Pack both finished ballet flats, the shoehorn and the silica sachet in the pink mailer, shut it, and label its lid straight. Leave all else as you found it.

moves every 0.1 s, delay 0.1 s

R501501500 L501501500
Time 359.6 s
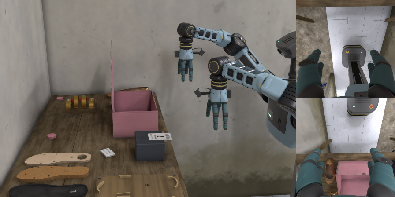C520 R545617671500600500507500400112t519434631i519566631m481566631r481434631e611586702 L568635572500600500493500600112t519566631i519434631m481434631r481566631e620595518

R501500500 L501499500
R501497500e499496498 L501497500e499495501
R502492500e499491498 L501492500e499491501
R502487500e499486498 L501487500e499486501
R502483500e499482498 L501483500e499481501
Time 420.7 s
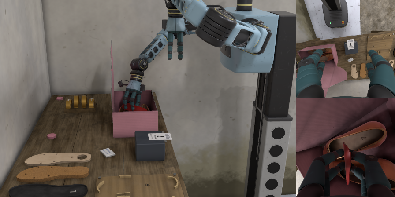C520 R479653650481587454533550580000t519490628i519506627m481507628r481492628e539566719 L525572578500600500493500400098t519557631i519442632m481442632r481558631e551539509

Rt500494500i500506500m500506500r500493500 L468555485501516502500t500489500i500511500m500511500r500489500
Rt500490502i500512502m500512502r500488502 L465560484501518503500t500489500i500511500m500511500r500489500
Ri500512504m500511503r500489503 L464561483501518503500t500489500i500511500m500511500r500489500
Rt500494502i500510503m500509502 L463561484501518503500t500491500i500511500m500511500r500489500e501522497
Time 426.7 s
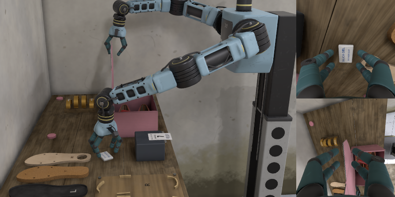C520 R458592694483598505598518494030t519477631i519523631m481522631r481477631e540537719 L459663559494599511415501447055t518535631i519464631m481464631r481535631e533580542

L502513500
hold
L502503500500500500500
hold
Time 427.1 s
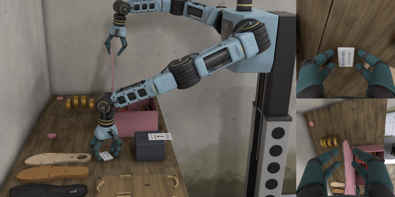C520 R458592694483598505598518494030t519477631i519523631m481522631r481477631e540537719 L460666559493599510415500447054t518536631i519465631m481464631r481535631e533581545

hold
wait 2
Lt500495500i500505500m500505500r500495500
hold
Lm500505500r500495500
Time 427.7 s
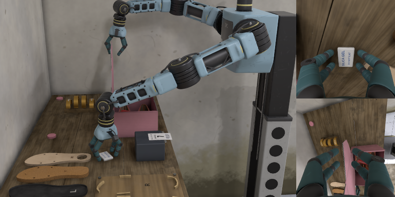C520 R458592694483598505598518494030t519477631i519523631m481522631r481477631e540537718 L459666559494599510415500447052t518534631i519465631m481467631r481533631e533581546

Lt500495500i500505500m500505500r500495500
Lt500495500m500505500r500495500
Lt500495500i500501500m500505500r500495500
Lt500495500m500505500r500495500
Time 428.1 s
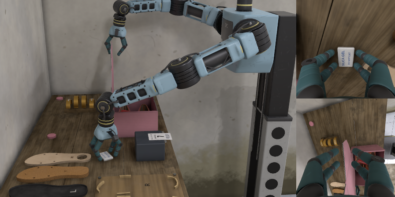C520 R458592694483598505598518494030t519477631i519523631m481522631r481477631e540537718 L459666559494599510415500447048t518530631i519466631m481472631r481527631e533581546

Lt500495500m500506500r500495500
Lt500495500m500506500r500494500
Lt500499500i500502500m500502499r500498499
Lt500497499i500507499m500507498r500493498
Lt500495499i500510499m500509497r500491497
Li500509499
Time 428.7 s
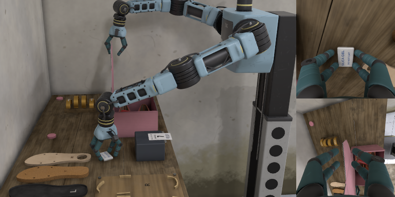C520 R458592694483598505598518494030t519477631i519523631m481522631r481477631e540537718 L459666559493599510415500447043t518527631i519467630m481475631r481524631e533581546

hold
Li500501500m500509498
hold
L503498499
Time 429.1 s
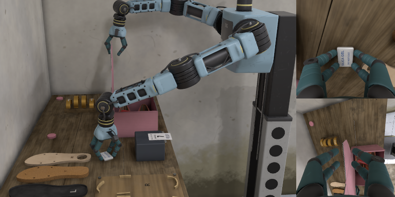C520 R458592694483598505598518494030t519477631i519523631m481522631r481477631e540537719 L459666559493599510415500447037t518526630i519473630m481477631r481522630e533581546

L503489499t500495499i500503500m500509498r500493499
L510476498t500493498i500506499m500509498r500494499
L523462497t500494499i500509498m500509498r500491498
L539452494t500494499i500509498e520467430
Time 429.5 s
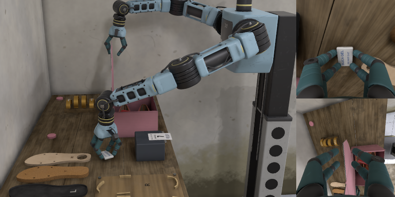C520 R458592694483598505598517494030t519477631i519523631m481522631r481477631e540537719 L460661559493599510415500447034t518523630i519473630m481481630r481518630e535577535

L550445493m500510497
L556442493
L557441495
L553446508500496498500
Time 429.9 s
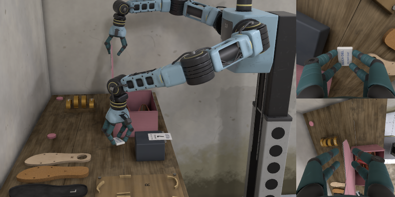C520 R458592693483598505598517494030t519477631i519523631m481522631r481477631e540537719 L476643557492599510415499447032t518522630i519474630m481482630r481517630e546566513

L545455528500490498500
L533468550499484497500
L521482567499480497500e474494526
L511492577499478497500e462498543
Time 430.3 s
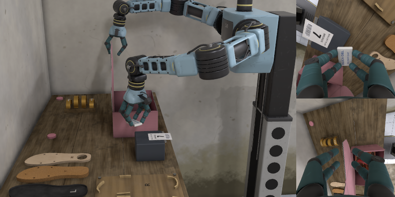C520 R458592693483598505598518494030t519477631i519523631m481522631r481477631e539537718 L489629567492599509422499437032t518522630i519474630m481482630r481517630e547562511

L506498581499477497500
L503501581499477497500
L500504580499478498500
L495508579499480499500
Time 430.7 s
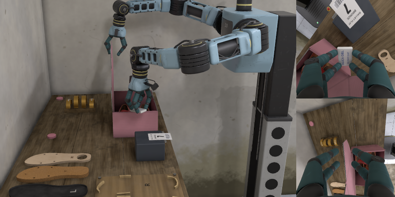C520 R458592694483598505598517494030t519477631i519523631m481522631r481477631e540537719 L490628593494600505441500419032t518522630i519474630m481482630r481517630e533563530

L490512578500482499500e477507578
L488519572500484499500
L488528562500486500500
L492538545500490500500
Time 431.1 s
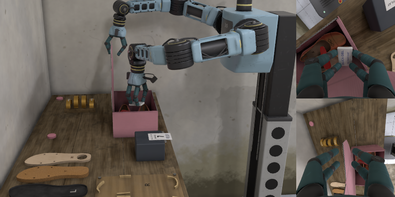C520 R458592694483598505598518494030t519477631i519523631m481522631r481477631e540537719 L487632619496600502459500409032t518522630i519474630m481482630r481517630e527567555

L496547525
L499547509
L500541500
L500533498
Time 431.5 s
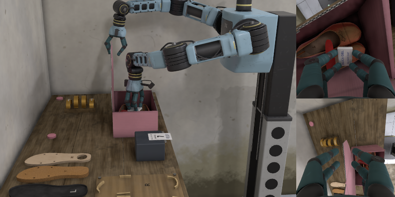C520 R458592694483598505598518494030t519477631i519523631m481522631r481477631e540537719 L485646628496600501466500406032t518522630i519474630m481482630r481517630e529574566

L500527498
L500520499
L501512499
L501505499
